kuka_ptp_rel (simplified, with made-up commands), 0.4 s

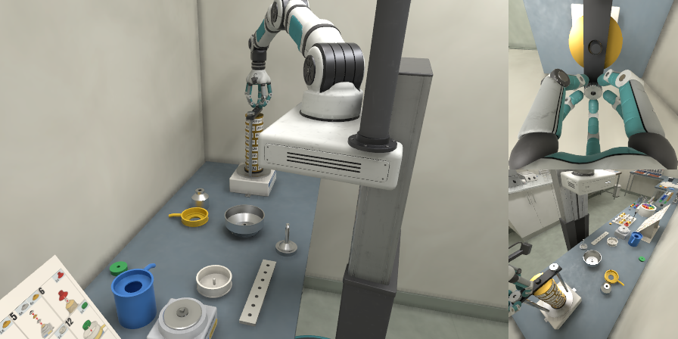R joints 54 64 49 0 67 -12, 486 -586 374, 0 0 -100, 74 -67 0, 35, tips 0 -25 147, 24 -8 146, 15 21 146, -14 21 146, -24 -7 147. Torso joints 918. Base. Camera -96 858 749, 35 -84 -41, -92 -39 1

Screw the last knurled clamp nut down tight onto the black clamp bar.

PTP_REL {A1 0.03, A2 0.06, A3 -0.07, A4 0.04, A5 0.00, A6 -43.62}
GRIP(34.8)
